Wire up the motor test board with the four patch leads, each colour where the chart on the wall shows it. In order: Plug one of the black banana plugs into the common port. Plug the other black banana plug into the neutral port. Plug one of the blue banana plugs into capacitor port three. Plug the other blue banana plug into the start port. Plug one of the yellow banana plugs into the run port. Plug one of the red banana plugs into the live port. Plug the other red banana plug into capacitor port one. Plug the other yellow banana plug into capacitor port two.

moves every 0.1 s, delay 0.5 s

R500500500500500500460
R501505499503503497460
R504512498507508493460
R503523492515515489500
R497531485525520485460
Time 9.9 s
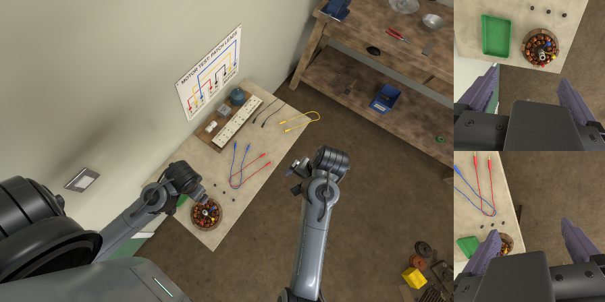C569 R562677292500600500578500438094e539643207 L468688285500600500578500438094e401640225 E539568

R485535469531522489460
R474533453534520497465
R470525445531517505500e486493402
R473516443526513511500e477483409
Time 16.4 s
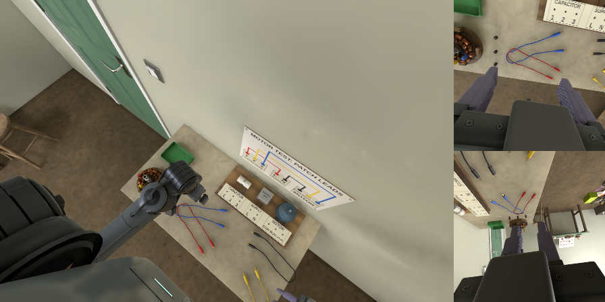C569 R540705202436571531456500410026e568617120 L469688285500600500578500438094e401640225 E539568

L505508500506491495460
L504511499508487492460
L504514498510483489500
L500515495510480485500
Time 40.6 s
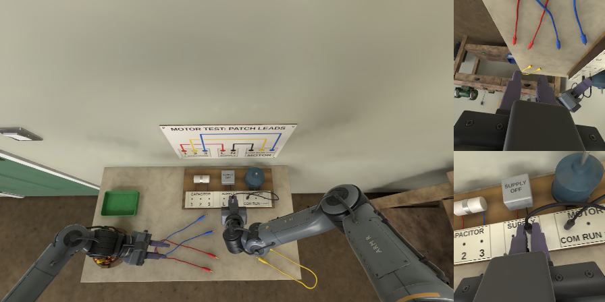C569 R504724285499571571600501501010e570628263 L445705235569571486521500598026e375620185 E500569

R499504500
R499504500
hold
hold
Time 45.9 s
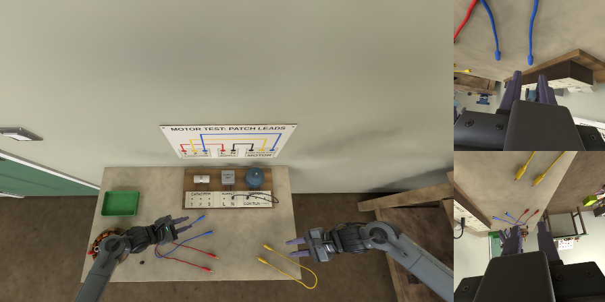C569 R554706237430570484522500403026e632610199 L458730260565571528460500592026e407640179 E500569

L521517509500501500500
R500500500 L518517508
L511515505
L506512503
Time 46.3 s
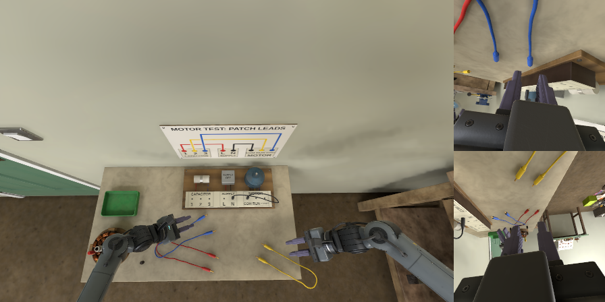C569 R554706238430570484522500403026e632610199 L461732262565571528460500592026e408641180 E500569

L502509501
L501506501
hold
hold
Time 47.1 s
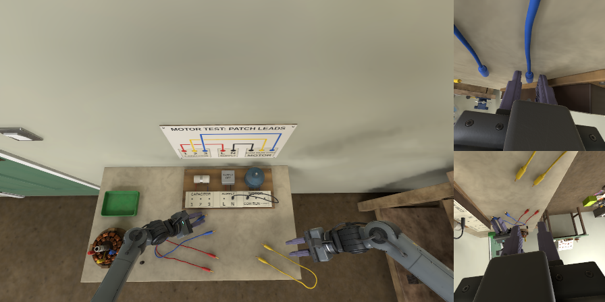C569 R554706237430570484522500403026e632610199 L470743266565570528461500592025e416646190 E500569

hold
hold
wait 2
L500495500501501502500
L500487500502504504500
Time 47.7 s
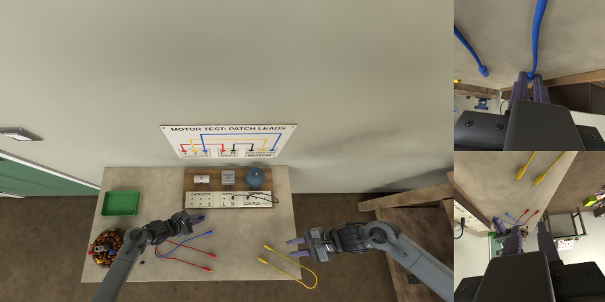C569 R554706238430570484522500403026e632610199 L470743266565570528461500592011e416646190 E500569

L500477500505508508500
L500471501508511512500
L502474502510515515500
L505480504512519519500
L506484506514521521500
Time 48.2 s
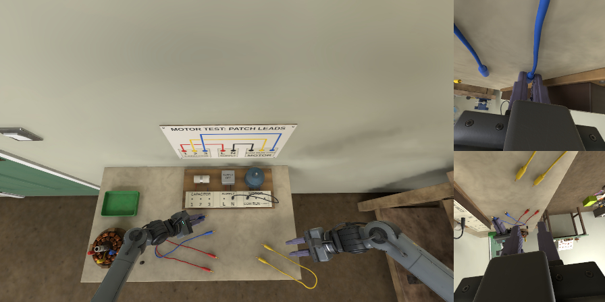C569 R554706238430570484522500403026e632610199 L470742266565571528461499592011e416646189 E500569

L506487506515522522500e486497505
L505487506515522523500e485497509
L505487507515522523500e485497513
L507487507515523523500e485498519
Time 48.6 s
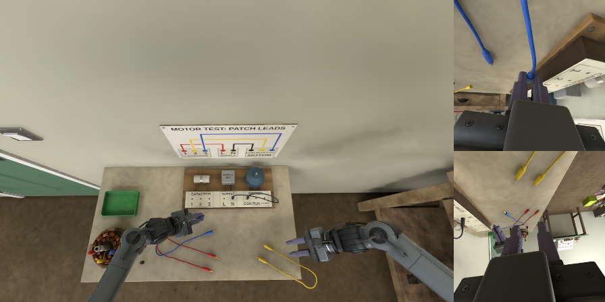C569 R554706237430570484523500403026e632610199 L471731266556579526479483596011e412643183 E500569

L507486508515523523500e485498527
L506485508515522523500e486499535
L505485508515522523500
L506486508515522523500
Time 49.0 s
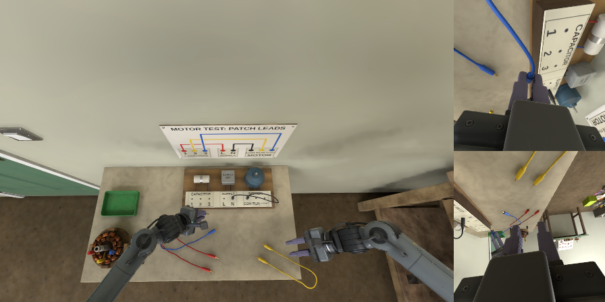C569 R554706238430570484522500403026e632610199 L473725269536589529521462590011e406642185 E500569

L506487509515522523500
L505493512515522523500
L504502515514521522500
L503513518513519519500
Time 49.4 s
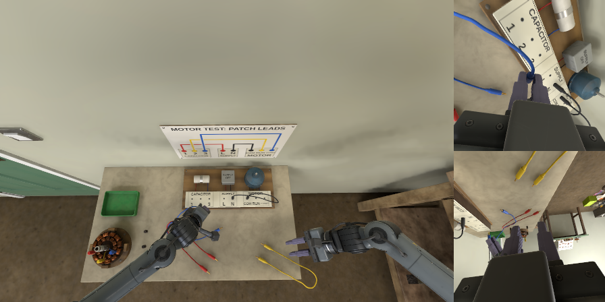C569 R554706238430570484522500403026e632610199 L476718272516590541564459565011e399641197 E500569

L501521519511516516500
L501522514508511511500
L501518508504506506500
L500512503
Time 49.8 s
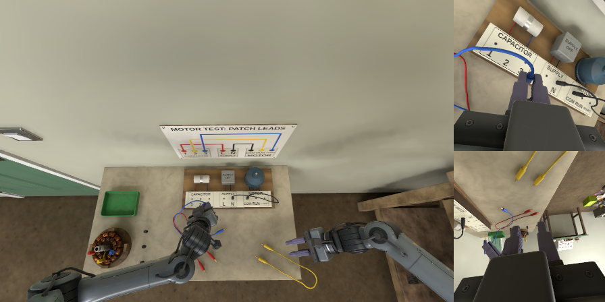C569 R554706238430570484522500403026e632610199 L478713276503582557593476529011e401642217 E500569

L500507501
L500504500500500500500
hold
hold
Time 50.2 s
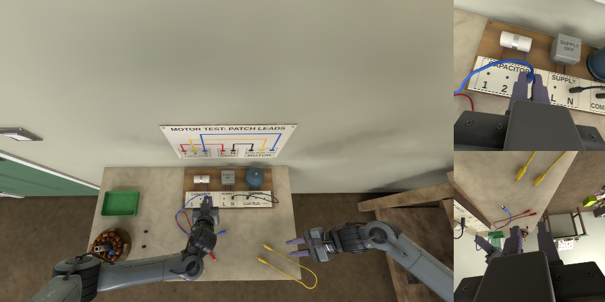C569 R554706238430570484522500403026e632610199 L479721284499571570600498504011e409644224 E500569

hold
hold
hold
hold
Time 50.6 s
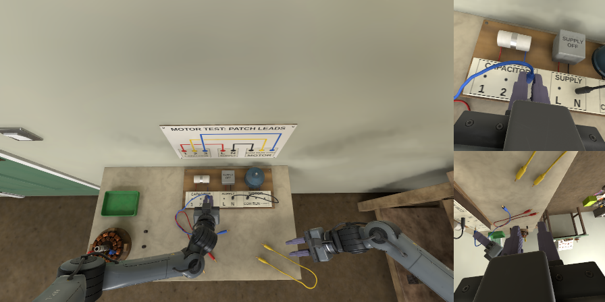C569 R554706238430570484523500403026e632610199 L479725285499570571600500501011e411644223 E500569

hold
hold
hold
hold
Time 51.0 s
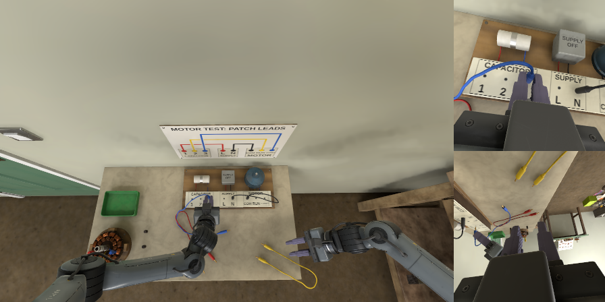C569 R554706238430570484522500403026e632610199 L479725285499570571600500501011e411644223 E500569

L499501500
L498502499
L499503499e499499503
L500504500
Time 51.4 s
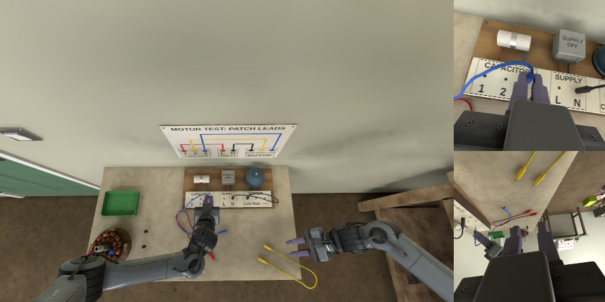C569 R554706238430570484522500403026e632610199 L479725285499570571600500501011e411644223 E500569

L500504501
L500504499
hold
hold
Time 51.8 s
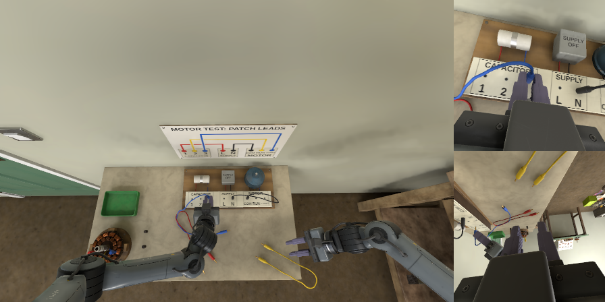C569 R554706238430570484522500403026e632610199 L479725285499570571600500501011e411644223 E500569

hold
hold
L500503499
L500506499
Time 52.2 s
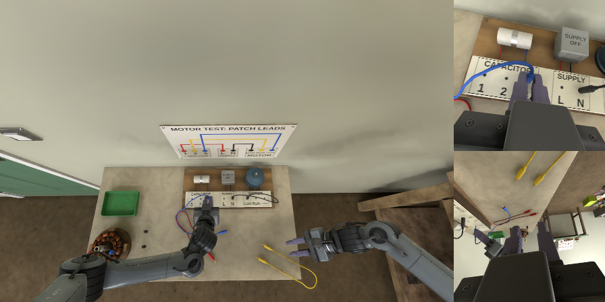C569 R554706238430570484522500403026e632610199 L479727285499570571600500501011e411644224 E500569

L500507499
L500508499
L500508499
L500509499
hold
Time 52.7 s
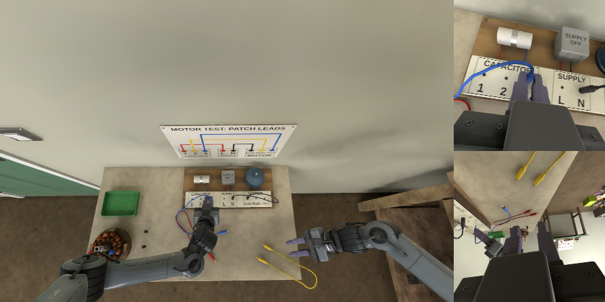C569 R554706238430570484523500403026e632610199 L479728285499570571600500501011e411645224 E500569

hold
L500503499498500500510
L500502499
hold
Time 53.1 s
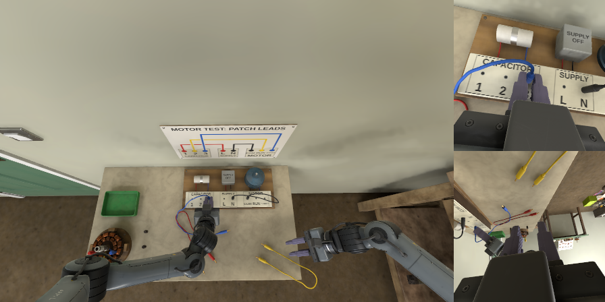C569 R554706238430570484523500403026e632610199 L479730285499570572600500502011e413645223 E500569

hold
L500499501500500500500
hold
hold
L500499499
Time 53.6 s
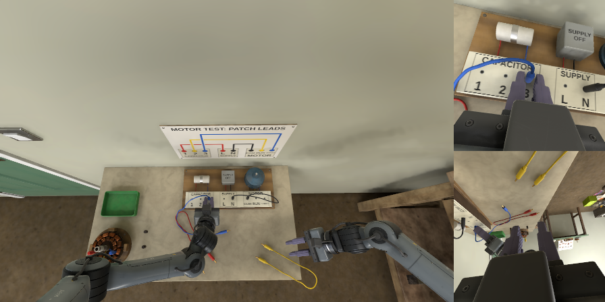C569 R554706238430570484522500403026e632610199 L479731284499570571600500502021e413645223 E500569

L500496497
L500493492
L500485486499499498500
L500479480497496496505
L499479478493491491500e486496493
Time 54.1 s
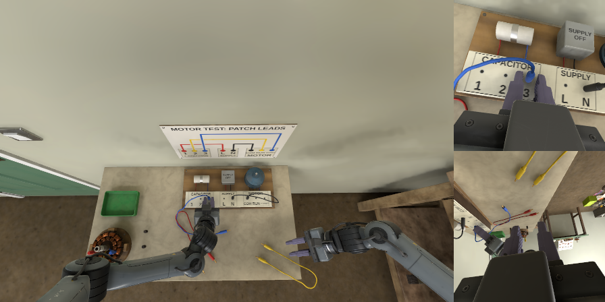C569 R554706237430570484523500403026e632610199 L479731284499570571600500502021e413645223 E500569

L501483479489486486500
L500491482486483483500
L501499483484481480500
L501503484483479478500
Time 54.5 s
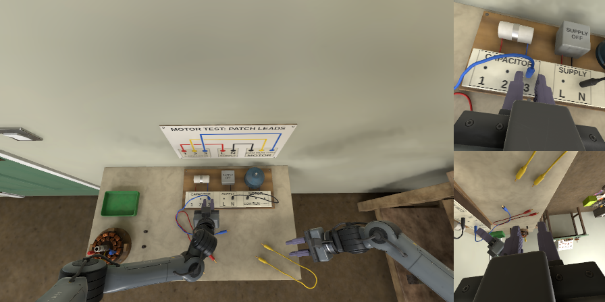C569 R554706238430570484522500403026e632610199 L479727281500571571600498502021e411645222 E500569

L501504485483479478500
L501503484482479478500
L502503484482479477500
L502505484483479477500e510498459
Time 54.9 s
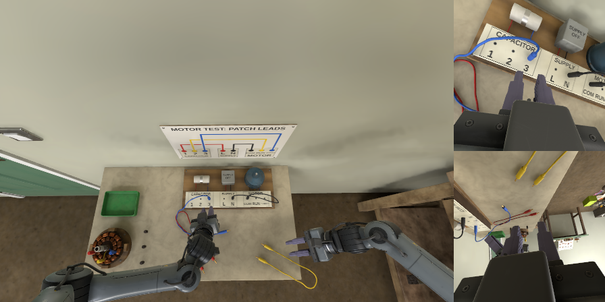C569 R554706238430570484522500403026e632610199 L479720271502581558595481523021e404643216 E500569

L502507484483479478500e514499467
L502509484482479478500e516501474
L503511484482479477500
L503511484482479478500
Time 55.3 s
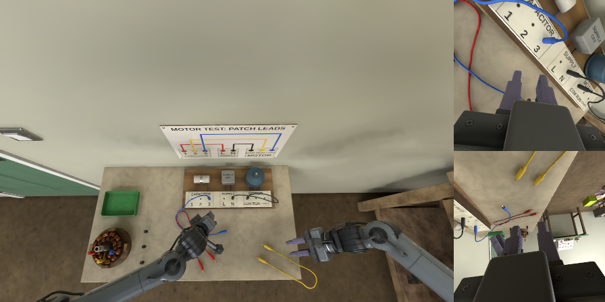C569 R554706238430570484523500403026e632610199 L480721265515591538572463559026e399641199 E500569

L503510485482479478500
L502510486483480479500
L502509488485482480500
L502507491489486485500
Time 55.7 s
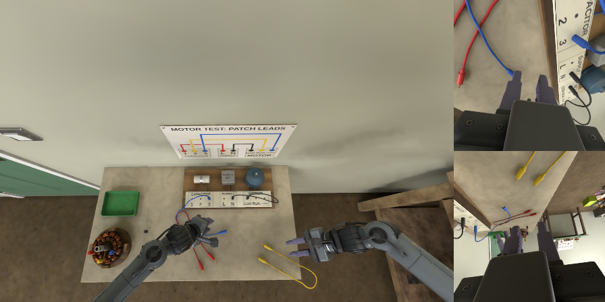C569 R554706238430570484523500403026e632610199 L480723258537590522535464587026e404641184 E500569

L501504495493491491500
L501502498496496495500
hold
hold
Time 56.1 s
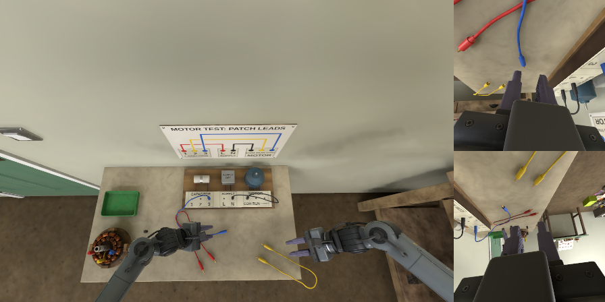C569 R554706238430570484523500403026e632610199 L481728251560579515495485599026e410641178 E500569

hold
L503503501500500501500
L508506502500499501500
L516511504500498501500
